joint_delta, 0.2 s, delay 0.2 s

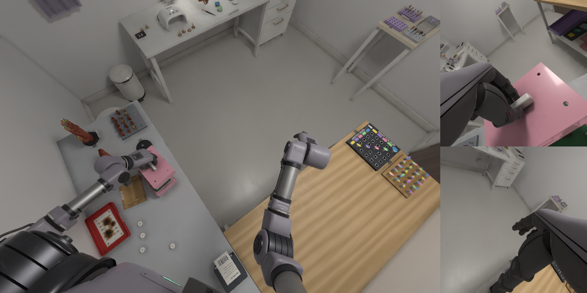R joints 20 -12 81 -12 -64 2, 597 -185 315, 0 0 -100, 100 0 0, 96, tips 15 -12 123, 26 105 124, 5 106 125, -16 106 122, -40 102 103. L joints -34 42 106 50 -33 -24, 296 419 215, 1 2 -100, -90 43 0, 9, tips 15 -33 125, 21 -57 126, 5 -57 125, -12 -43 55, -28 -40 50. Torso joints 745. Base. Camera 212 21 1052, 34 14 -93, 38 -93 0

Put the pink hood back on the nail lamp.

L487507494513518490491t502485495i499507498m500508496r500500500l500501500 B500500500
